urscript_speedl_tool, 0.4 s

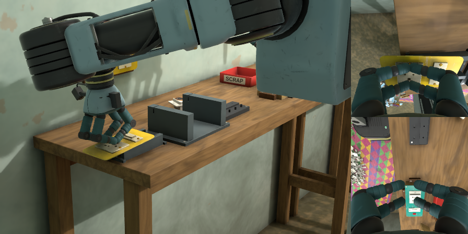R 265 290 1483, 0 100 0, -79 0 62, 14, tips 19 -15 109, 19 15 109, -19 15 109, -19 -15 110. L -137 408 1062, 12 99 -1, 65 -7 75, 0, tips 19 6 109, 19 -6 108, -19 -5 108, -19 5 108. Base. Camera 434, 0 31 95, 100 0 0

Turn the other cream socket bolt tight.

speedl(in_tool([0.000, 0.000, 0.000, 0.00, 0.00, 0.00]), a=5) # right
rq_move(224) # right
set_thumb([0.000, 0.000, 0.000]) # right
set_index([0.000, 0.000, 0.000]) # right
set_middle([0.000, 0.000, 0.000]) # right
set_ring([0.000, 0.000, 0.000]) # right
speedl(in_tool([-0.001, -0.006, 0.002, 0.04, 0.01, 0.35]), a=5) # left
rq_move(255) # left
set_thumb([0.000, 0.000, 0.000]) # left
set_index([0.000, 0.000, 0.000]) # left
set_middle([0.000, 0.000, 0.000]) # left
set_ring([0.000, 0.000, 0.000]) # left
set_base([0.000, 0.000, 0.000])
